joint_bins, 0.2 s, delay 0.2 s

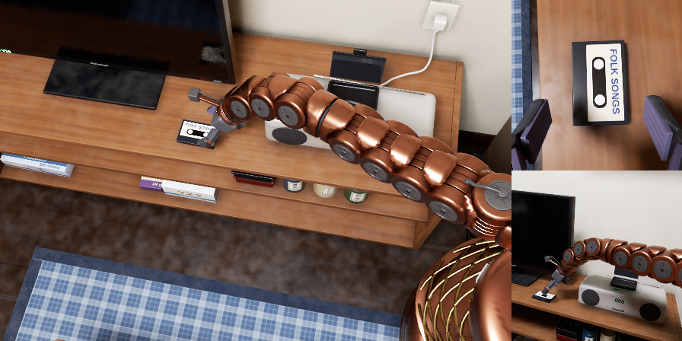R joints -28 32 4 -1 16 19 152, 841 388 62, 41 37 -83, 68 -73 0, 80. Torso joints 315. Camera 186 600 1329, 35 -18 -92, -56 -83 -5

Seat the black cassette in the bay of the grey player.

136 130 122 127 124 128 131 212 127
